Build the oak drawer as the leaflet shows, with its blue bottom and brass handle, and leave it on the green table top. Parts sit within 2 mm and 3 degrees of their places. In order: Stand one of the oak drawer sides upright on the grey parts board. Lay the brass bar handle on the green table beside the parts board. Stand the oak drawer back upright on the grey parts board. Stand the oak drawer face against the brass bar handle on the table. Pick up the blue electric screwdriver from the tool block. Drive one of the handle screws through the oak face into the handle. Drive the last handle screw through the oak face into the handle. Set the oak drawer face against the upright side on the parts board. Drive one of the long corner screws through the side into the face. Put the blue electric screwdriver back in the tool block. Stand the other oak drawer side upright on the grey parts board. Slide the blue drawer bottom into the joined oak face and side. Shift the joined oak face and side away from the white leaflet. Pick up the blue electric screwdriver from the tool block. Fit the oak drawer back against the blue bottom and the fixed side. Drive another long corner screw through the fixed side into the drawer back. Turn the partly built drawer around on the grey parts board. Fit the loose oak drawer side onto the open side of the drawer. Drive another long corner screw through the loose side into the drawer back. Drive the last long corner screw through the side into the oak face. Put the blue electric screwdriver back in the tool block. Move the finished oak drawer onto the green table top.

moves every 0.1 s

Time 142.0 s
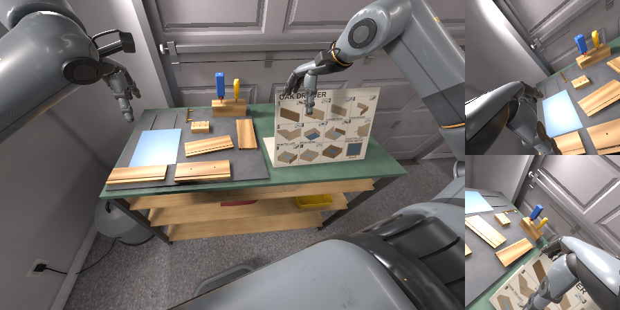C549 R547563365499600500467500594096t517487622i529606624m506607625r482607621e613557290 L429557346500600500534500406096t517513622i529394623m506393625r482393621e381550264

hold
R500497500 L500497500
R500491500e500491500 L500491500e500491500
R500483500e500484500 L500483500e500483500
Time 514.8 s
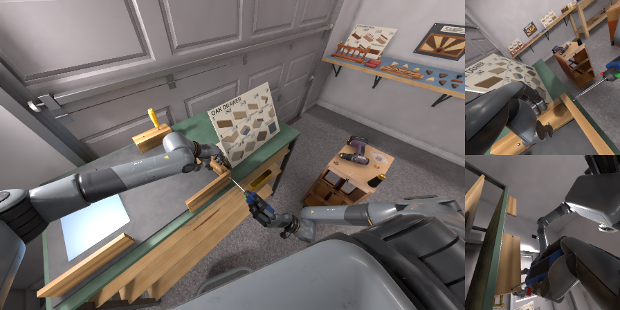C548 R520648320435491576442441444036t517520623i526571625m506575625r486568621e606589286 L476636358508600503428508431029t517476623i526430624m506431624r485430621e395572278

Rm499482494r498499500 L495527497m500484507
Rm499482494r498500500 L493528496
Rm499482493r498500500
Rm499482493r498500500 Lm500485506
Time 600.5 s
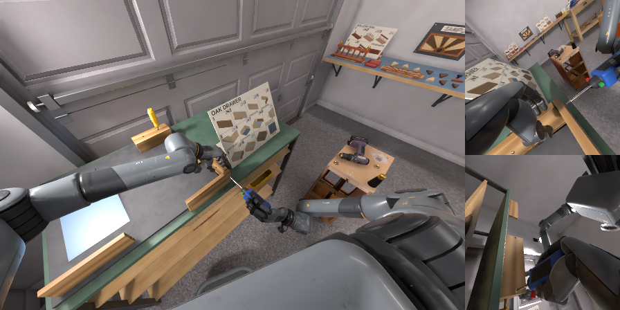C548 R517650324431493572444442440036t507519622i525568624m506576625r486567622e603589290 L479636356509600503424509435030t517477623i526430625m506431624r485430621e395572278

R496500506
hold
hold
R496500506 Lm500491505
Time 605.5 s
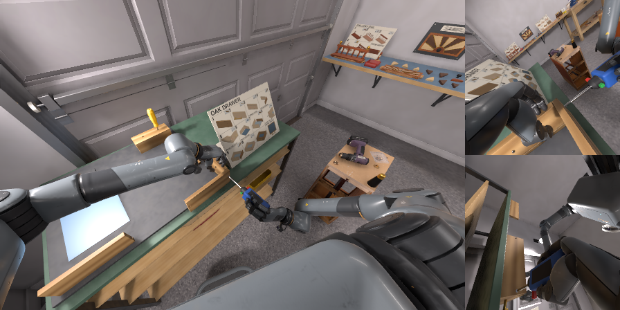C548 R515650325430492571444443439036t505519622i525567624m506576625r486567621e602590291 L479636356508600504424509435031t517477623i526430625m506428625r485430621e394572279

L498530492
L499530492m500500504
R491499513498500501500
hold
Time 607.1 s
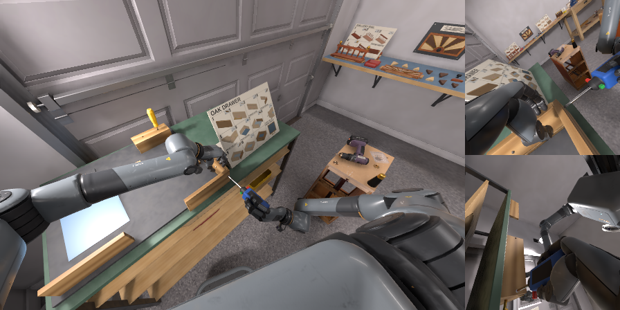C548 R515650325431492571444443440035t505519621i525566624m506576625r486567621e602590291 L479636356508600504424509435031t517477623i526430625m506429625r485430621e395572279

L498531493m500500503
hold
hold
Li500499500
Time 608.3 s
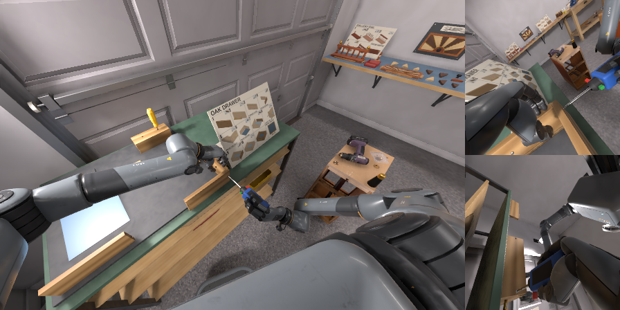C548 R515650325430492571444443439035t503519621i525565624m506576624r486567621e601590291 L480636356508600504424509435030t517477623i526430624m506430624r485430621e395572279

R490498514
hold
hold
Li500499501
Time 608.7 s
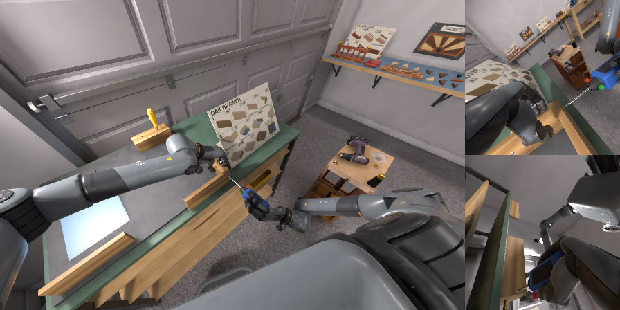C548 R515650325430492571444443439035t503519621i525565624m506576624r486567621e602590291 L480636356508600504424509435030t517477623i526430624m506430624r485430621e395572279

hold
R490499515
Lm500498505
hold
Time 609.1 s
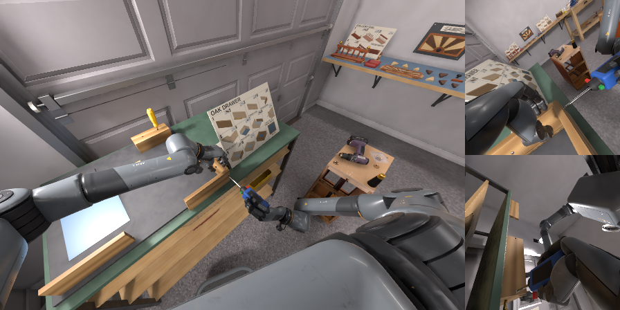C548 R515650326430492571444443439035t503519621i525565624m506576624r486567621e601590291 L480636356508600504424509435030t517477623i526430625m506430624r485430621e395572279

Lm500497505
hold
hold
hold
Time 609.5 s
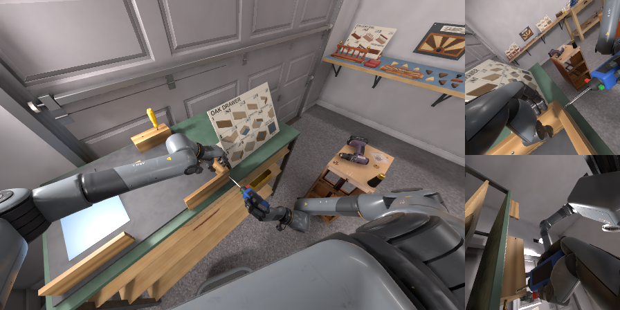C548 R515650326430492571444443439035t503519621i525565624m506576624r486567621e601590291 L480636356508600504424509435030t517477623i526430625m506430624r485430621e395572279

Li500499500
hold
hold
hold
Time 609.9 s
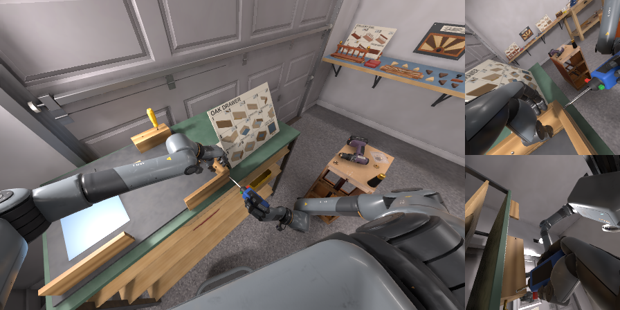C548 R515650326430492571444443439035t503519621i525565624m506575624r486567621e601590291 L480636357508600504424509435031t517477623i526430625m506430624r485430621e395572279

hold
hold
hold
hold
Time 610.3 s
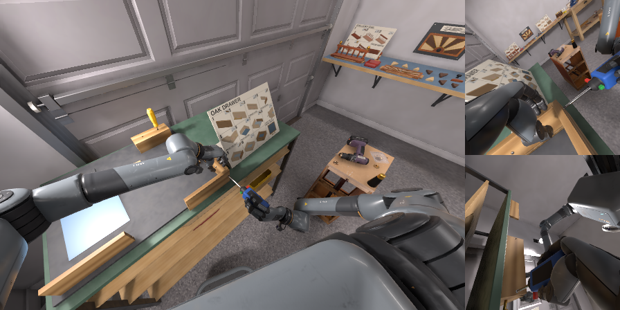C548 R515650326430492571444443439035t503519621i525565624m506576624r486567621e601590291 L480636357508600504424509435031t517477623i526430625m506430624r485430621e395572279

hold
hold
Lm500496506
hold
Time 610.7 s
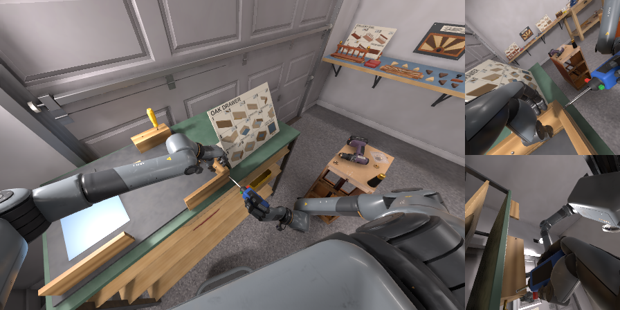C548 R515650326430492571444444439035t503519621i525565624m506575624r486567621e601590291 L480636357508600504424509435031t517477623i526429625m506430624r485430621e395572279

hold
Li500501499
R491499513 Li500501500
R493499511
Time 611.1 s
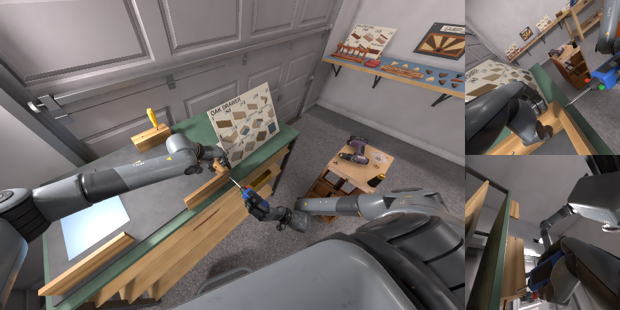C548 R515650325430492571444443439035t503519621i525565624m506575624r486567621e602590291 L480636356508600504424509435030t517477623i526430625m506430625r485430621e395572279

R495499509
R496499508 Lm500495505
R496499507498500501500
R497500506
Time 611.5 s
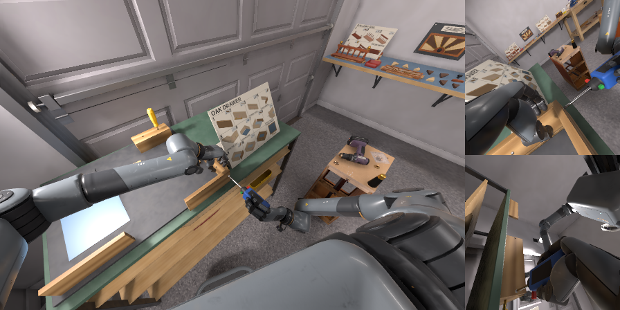C548 R515649325431492572444442440036t505518622i525566624m506575624r486566621e602589291 L480636356509600504424509435030t517477623i526430625m506430624r485430621e396572279

hold
R498500506 Lm500495505
R498500505 L497531493
Lm500494505
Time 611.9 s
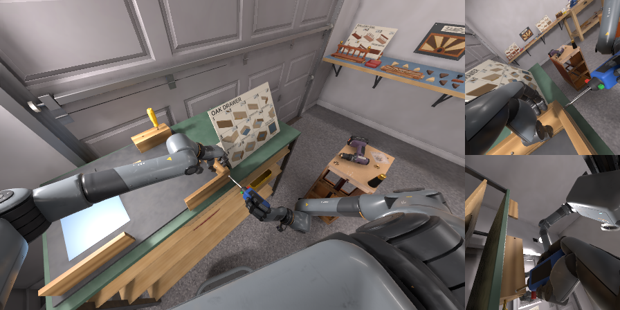C548 R516649325431492572445442440036t506518622i525566624m506575625r486566621e603589291 L481636356509600504424509435030t517477623i526430625m506430624r485430621e396572279

Rt514547482
Lm500494506
hold
hold
R498501505500500500500 L496531493i500499500m500493506
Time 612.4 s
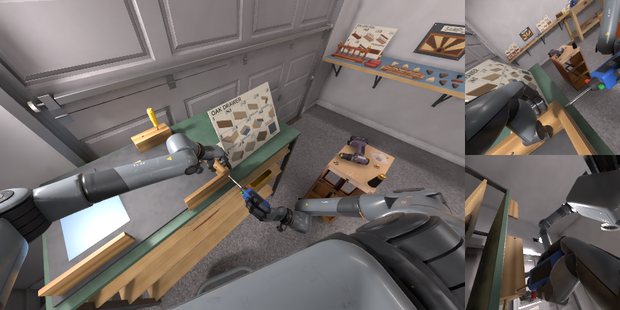C548 R516649325431492572445442440036t506518622i525566624m506575625r486566621e603589290 L481636356509600504424509435030t517477623i526431625m506431624r485430621e396572279

R498501505501500499500t513547482
R498501506501500498500
R498500505501500498500 Lm500492506
R498500505501500498500 Li500499500
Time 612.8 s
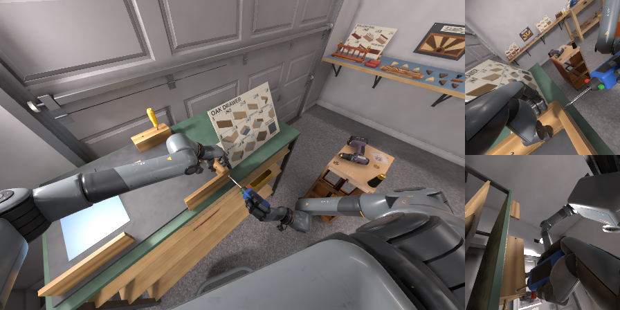C548 R516649325430493572443445439036t506518622i525566624m506575625r486566621e603589291 L480636356509600504424509435030t517477623i526430625m506431624r485430621e396572279

hold
hold
R498501505t512546482 Lm500492506
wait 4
L496531492m500491506
L495530492
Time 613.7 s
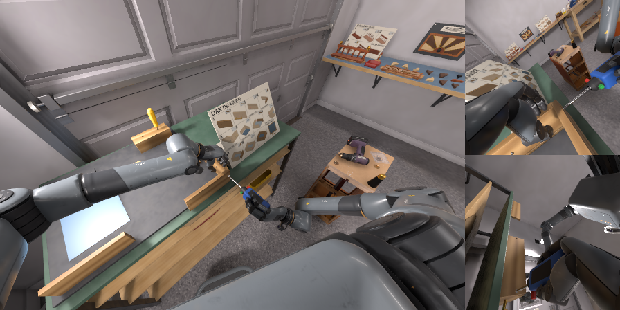C548 R516649325430493571443446439036t506518622i525566624m506575625r486566621e603588291 L480636356509600504424509435031t517477623i526429625m506430624r485430621e396572279

Rt511546482 L494530492i500501500
L494530492
L494530492m500494506
L493530492
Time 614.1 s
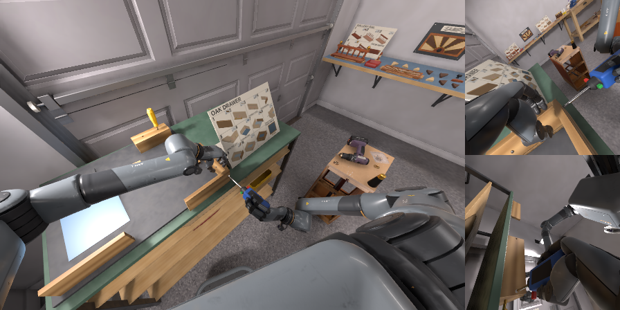C548 R516649325430493571443446439035t505518622i525566624m506575625r486566621e603588291 L480636355509600504424509436033t517477623i526429625m506427625r485430621e395572278

Li500502500m500496506
Li500502500m500497505
Li500501500m500499505
hold
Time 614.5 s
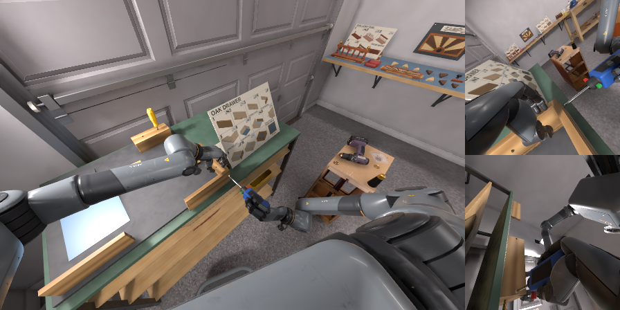C548 R516649325430493571443446439035t505518622i525566624m506575625r486566621e603588291 L479636355509599504424510436033t517477623i526430625m506426625r485430621e395572278

Lm500500504
Lm500501504
Lm500502504
hold
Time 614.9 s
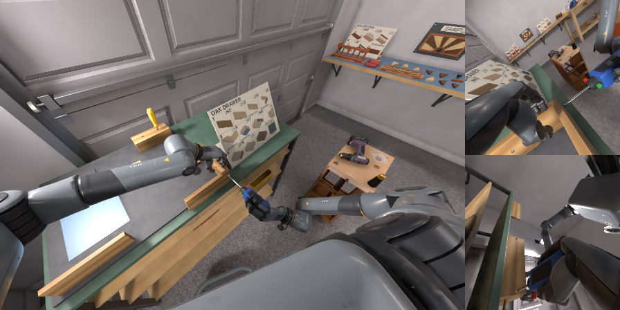C548 R516649325430493571443446439035t505518622i525566624m506575625r486566621e603588291 L479636355509599504424510436032t517477623i526430625m506426625r485430621e395572278

Lm500503504
Li500499500m500504504
Rt511546483
Lm500505503
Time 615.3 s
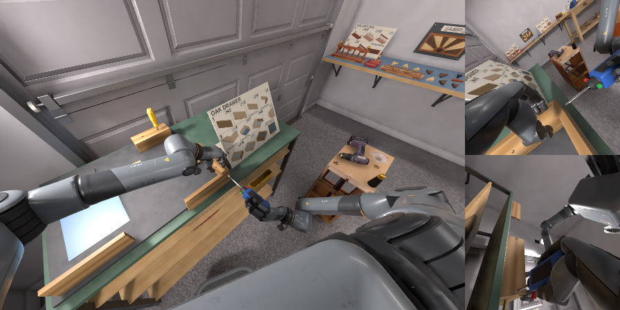C548 R515649325430493571443446439035t505518622i525566624m506575625r486566621e603588291 L479636355509599504424510436032t517477623i526430625m506427625r485430621e394572278

hold
Lm500505503
R500500503 Lm500506503
R502500501
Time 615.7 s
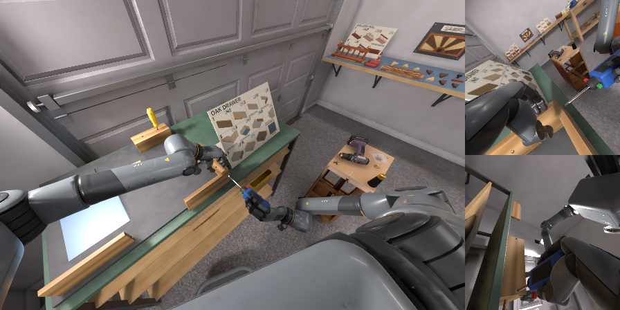C548 R515649325430493571443446438035t504519622i525566624m506575625r486566621e603588291 L479636355509599504424510436032t517477623i526430625m506427625r485430621e395572278

R504501498 Lm500507503
R505501497
R503501499 Lm500507502
Lm500507502
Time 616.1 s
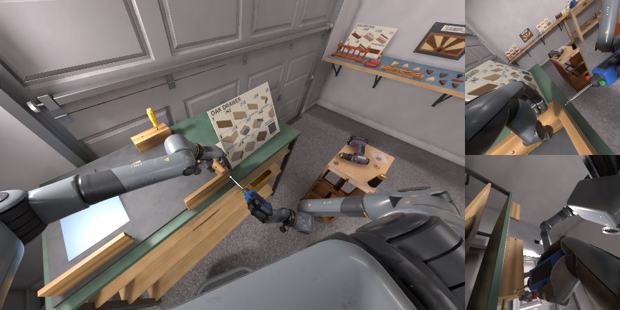C548 R517649323430493571443446439035t504519621i525566624m506575625r486566621e604587290 L479636355509599504424510436032t517477623i526430625m506428625r485430621e394572277

R498501503500500500500 Lm500507502
hold
R499501502 L493530492m500508502
L494528493
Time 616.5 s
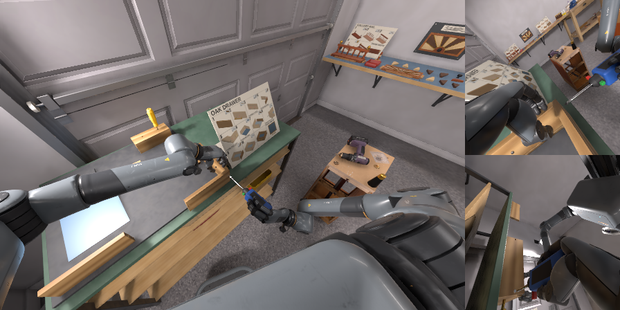C548 R517649323430492571443446438035t504519621i525566624m506575625r486566621e604588290 L480636355509599504424510436031t517477623i526430625m506428625r485430621e395572277

L494526493
L495522494e504499504
L496518495
R499500502 L497514496m500508501
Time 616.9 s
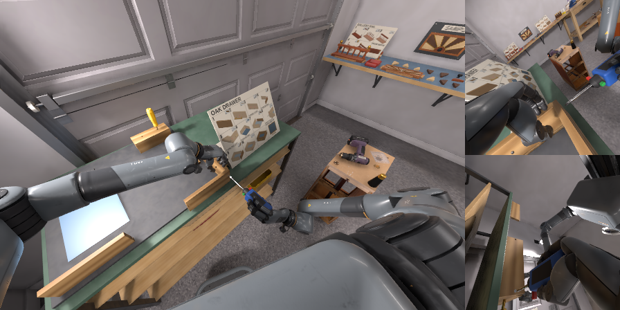C549 R517649323430492571443445439035t504519621i525566624m506575625r486566621e604587289 L480635355509600502424508436031t517477623i526430625m506429626r485430621e395570278

L497510497
L498507497
L499503498m500507499
Rt510546483 L499499499
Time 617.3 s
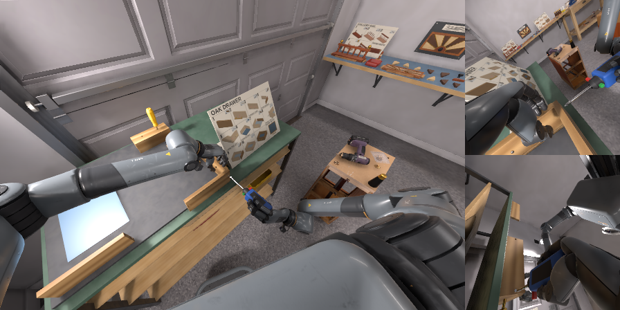C549 R518649322430493571443445439035t504519621i525566624m506575625r486566621e604587289 L480634354507600499424505435030t517477623i526430625m506431627r485430621e396569278

L500495501t500501500i500499500m500504498r500499500
L504493507i500498500m500498499r500498500
L507494512m500493499
L507497513t500501500m500493500
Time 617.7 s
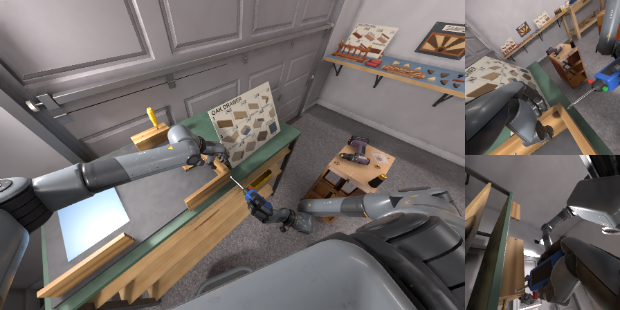C549 R518649322430493571443445439035t503519621i525565624m506575625r486567621e605587289 L481633356507600497424503435030t517478623i526428625m506434625r485428621e399568281

L507499511m500495500
L503500506
hold
hold
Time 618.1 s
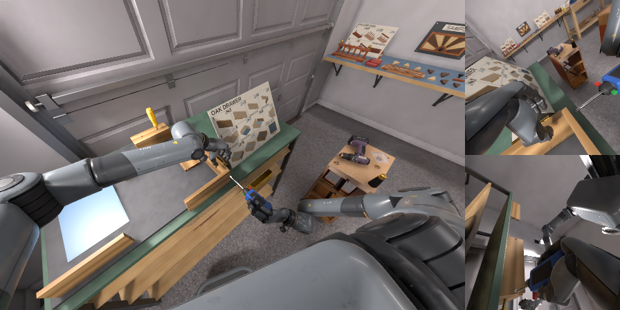C549 R518649322430493571443445439035t503519621i525565624m506575625r486567621e604587288 L483632360506600497424503435034t517478623i526428625m506428625r485428621e401568283

hold
Rt513546483
hold
hold
hold
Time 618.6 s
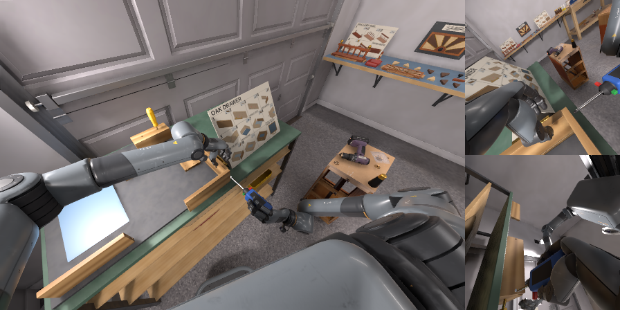C549 R518649322430493571443445439035t503519621i525565624m506575625r486567621e604587288 L483632360506600497424503435034t517478623i526428625m506428625r485428621e401568283

hold
L499505500
L500510500
L500515500
L500517500
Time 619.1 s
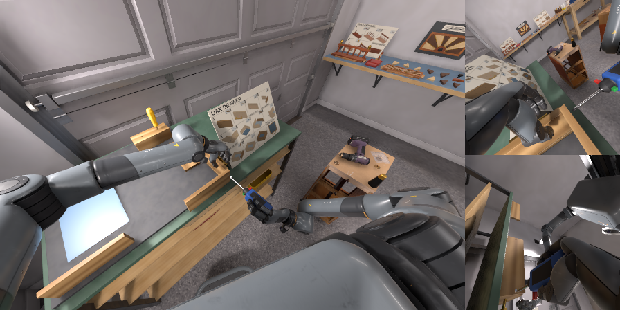C549 R518649322430493571443445439035t503519621i525565624m506575625r486567621e604587289 L483636360506600497424503435034t517478623i526428625m506428625r485428621e402570283

L500516500
L500512499
L500507499
hold
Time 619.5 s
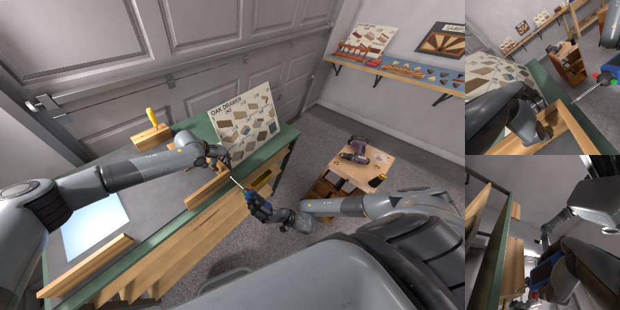C549 R518649322430493571443445439035t503519621i525565624m506575625r486567621e604587288 L483641360506600497424503435034t517478623i526428625m506428625r485428621e403572282

hold
hold
Lt500495500i499505500m500506500r500504500
hold
Lt500495500i499506500m500506500r500504500
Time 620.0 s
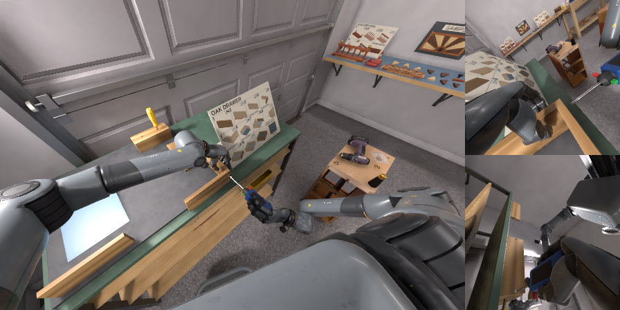C549 R518649322430493571443445439035t503519621i525565624m506575625r486567621e604587288 L483641360506600497424503435025t517474623i525432625m506433625r485431621e403572282

Lt500496500i499506500m500506500r500504500
Lt500497500i499506500m500506500r500504500
Rt514546483r501494498 Lt500497500i499506500m500506500r500504500
Lt500496500m500503500r500504500
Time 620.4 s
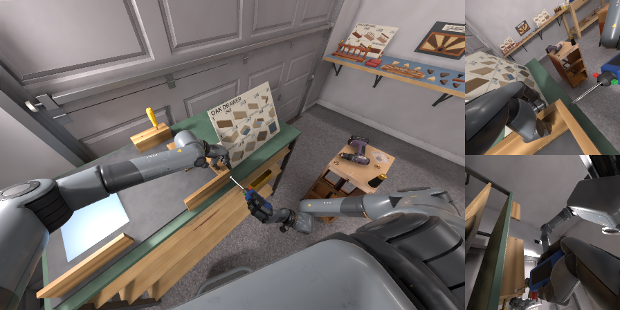C549 R518649322430493571443445439035t504519621i525565624m506575625r486567621e604587288 L483641360506600497424503435016t517471624i525438625m506439625r486436621e403572282

Lt500496500i500501499m500500499r500504500
Lt501492498i499507498m500504498r501507500
Lt503475491i499517494m500510496r501508500
Lt505460479i498526488m500515493r500506498
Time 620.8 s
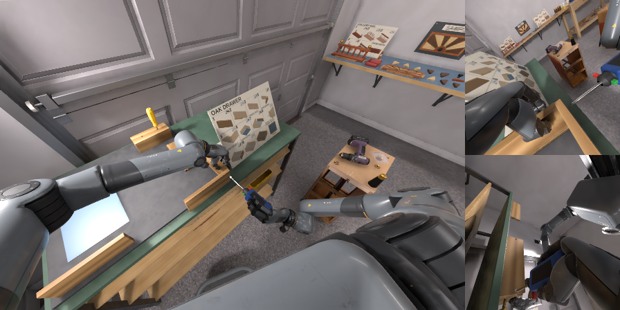C549 R518650322430493571443445439035t504518622i525565624m506575625r486566621e604587288 L483641360506600497424503435012t517468623i525440625m506440625r486440622e403572282

Lt506456475i498528486m500516493r501508497
Lt507456475i498529486m500516493r501509496
Lr501508497
hold
Lm500516492
hold
L499501499
L499503499
L498504498
L497505498501500499500
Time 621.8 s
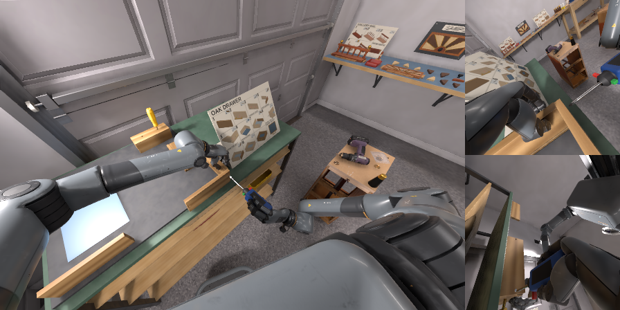C549 R518649322430493571443445439035t504518622i525565624m506575625r486566621e604587289 L483641360507600497424503435011t517467623i525440625m506440625r486440621e403573282

L496505497502500498500e494501495
L495505496502500497500
L495506496502500497500
L494506495502499497500
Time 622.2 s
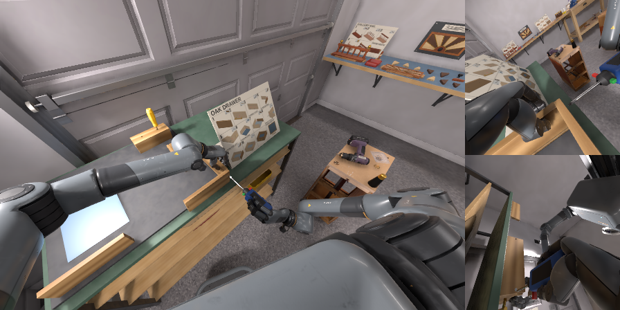C549 R518650322430493571443445439035t504518622i525565624m506575625r486566621e604588288 L482642359510599501424508436011t517467623i525439625m506439625r486440622e401573281

L494507495502499497500
L493507494502500498500t507459476i497531484m500518491r501510496
L493507494502500498500
hold
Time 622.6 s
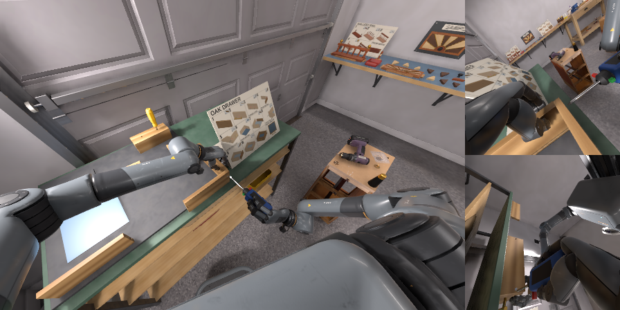C549 R517650322430493571443445439035t504518622i525565624m506575625r486566621e604588288 L481642359514599504424514436011t517465622i525438626m506438626r486438622e398575278

Lt507461478m500519491r501511495
R498499499 L494507495
hold
L494507495499499501500
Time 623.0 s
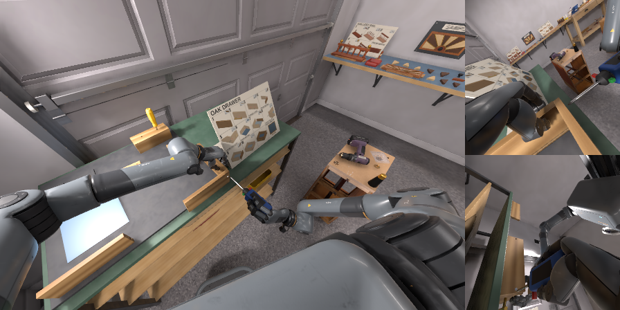C549 R517650322430493571443445439035t504518622i525565624m506575625r486566621e603588288 L481642359515599505424515436011t517465622i525437626m506438626r486438622e398575278

hold
R499498499
hold
L494507495
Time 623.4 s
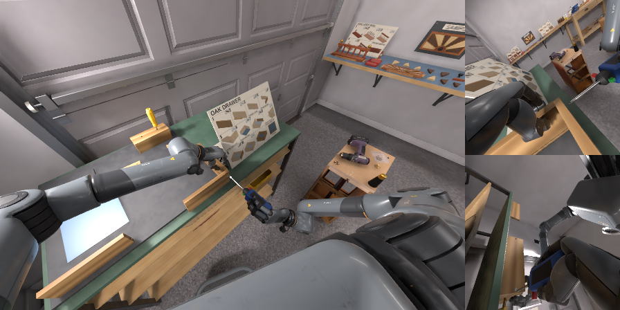C549 R517650322430493571443445439035t504518622i525565624m506575625r486566621e604587288 L481642359515599505424514436011t517465622i525437626m506438626r486438622e398575278

hold
L493509495
L493511494
L492513494t506460476i497531485m500518491r501509497
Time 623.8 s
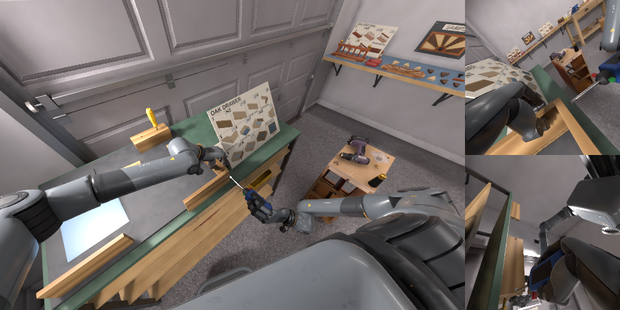C549 R517650322430493571443445439035t504518622i525565624m506575625r486566621e604587288 L482642359515599505424514436011t517465622i525437626m506438626r486438622e398575278

L492515493
L491515493499499500500
L490516492499499499500
L490516492500499499500
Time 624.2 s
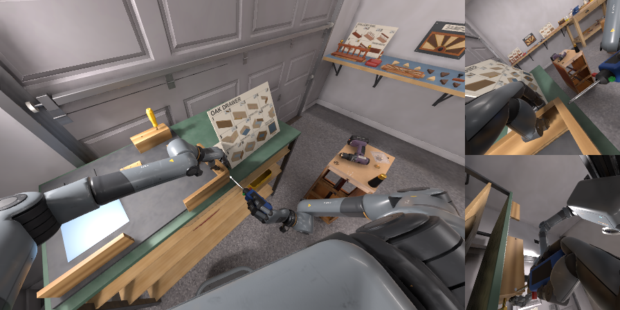C549 R517650322430493571443445439035t504518622i525565624m506575625r486566621e603588289 L481642359517598507425517436011t517463621i525436626m506436626r486436622e397576277

L489516491
L489516491499499500500
L489516491499499500500
hold
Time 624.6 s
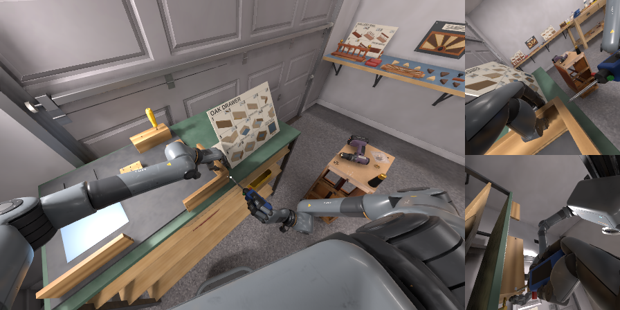C549 R517650322430493571443445439035t504518622i525565624m506575625r486566621e603588288 L480642358519598509425520437011t517462621i525435626m506435626r486435622e395577275

hold
Lt507464479r501511496
hold
hold
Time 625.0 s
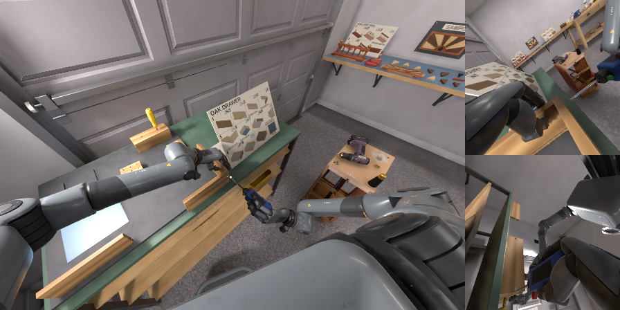C549 R517650322430493571443445439035t504518622i525565624m506575625r486566621e603587288 L480642358519598510425521437010t517462620i525434626m506435626r486435622e395577275

hold
hold
L491514493496499502500
L492513494495499503500
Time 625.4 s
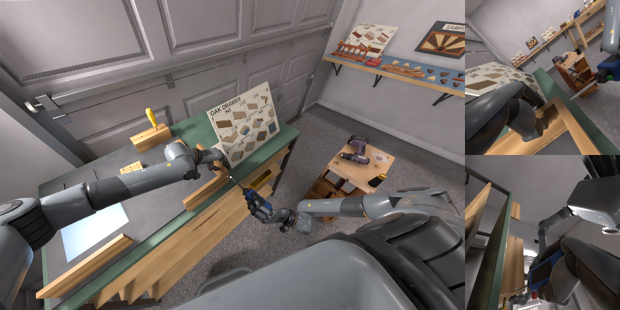C549 R517650322430493571443445439035t504518622i525565624m506575625r486566621e603587288 L480642358519598509425520437010t517461620i525434626m506435626r486434622e395577275

L494511495495500504500
Rt512546483r501495499 L495509496495500505500
L497507498494499506500
L498505498494499506500
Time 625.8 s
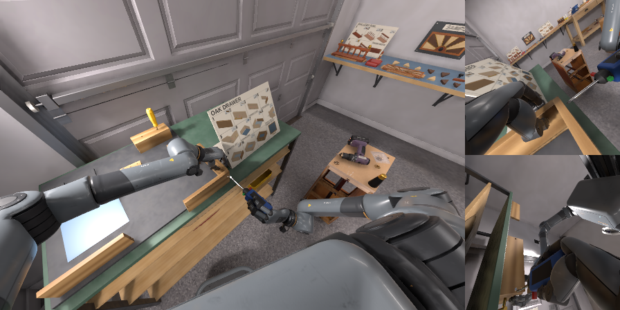C549 R517650322430493571443445439035t504518621i525565624m506575625r486567621e604587288 L481642359514599504424513436011t517463621i525435626m506436626r486435622e398575278

L499504499495499505500
L500502500495499505500t505470485i498526490m500515494r501507498
L501501500496500504500t501488496i499508498m500505499r500501500
L501501500497500503500t500499499i500498500m500499500r500498500
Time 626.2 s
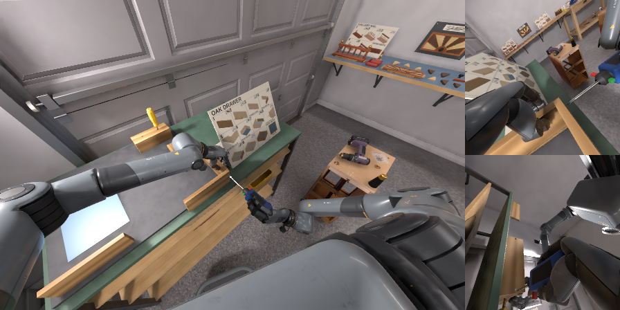C549 R518650322430493571443445439035t504518621i525565624m506575625r486567621e604587289 L482642359508600498424505435012t517465622i525437626m506437626r486437622e402573281

L500501500t500499499i500497500m500497500r500497500
L500501500t500500499i500497500m500497500r500497500
Li500497500m500497500r500497500
Lt500505500i501494499m500495499r500495500
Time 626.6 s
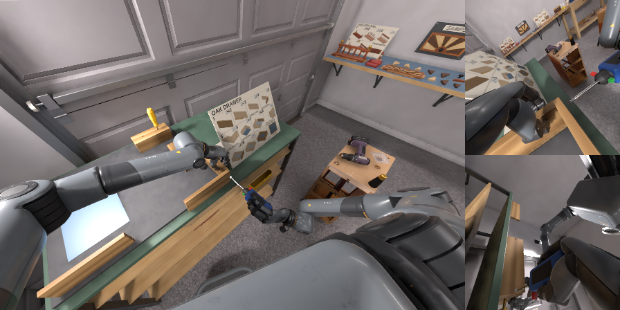C549 R518649322430493571443445439035t504518621i525565624m506575625r486567621e604587289 L482642359507600497424503435017t516467622i525433626m506433626r486433622e403572282

Lt500512501i501493499m500493499r499493499
L500499500t501514502i500496499m500495499r500495499
L500495500t500508502
L499490499t500502501
